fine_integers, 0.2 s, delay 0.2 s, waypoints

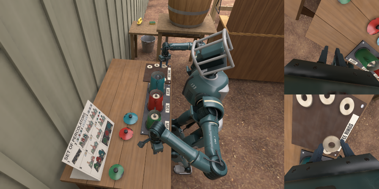R 300 -508 110, 0 -1 -100, -83 -56 0, 55. L 331 429 223, 1 0 -100, 36 -93 0, 24. Base. Camera 347 860 1103, 8 -69 -72, -99 -12 0
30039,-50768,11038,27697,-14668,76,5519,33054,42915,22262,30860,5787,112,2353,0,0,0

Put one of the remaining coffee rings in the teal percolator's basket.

31380,-43290,17154,27759,-14550,55,5026,33031,42883,22255,30905,5797,183,2353,0,79,-1
